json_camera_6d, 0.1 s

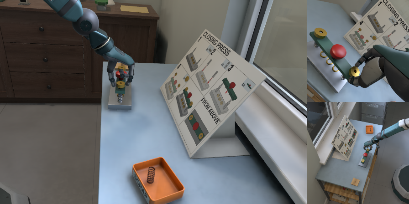R -112 -67 871, -10 85 51, 95 -6 29, 19, tips 13 22 125, 17 69 125, 6 44 70. Camera 502, 10 -85 -51
{"arm": {"position": [-0.112, -0.067, 0.871], "rotation": [-0.283, -0.520, 0.806, 0.954, -0.063, 0.295], "gripper": 0.019, "thumb": [0.013, 0.022, 0.125], "index": [0.017, 0.069, 0.125], "middle": [0.006, 0.044, 0.070]}}

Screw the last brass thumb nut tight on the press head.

{"arm": {"position": [-0.111, -0.067, 0.871], "rotation": [-0.281, -0.518, 0.808, 0.954, -0.061, 0.293], "gripper": 0.012, "thumb": [-0.003, 0.029, 0.125], "index": [0.032, 0.062, 0.125], "middle": [0.006, 0.044, 0.070]}}
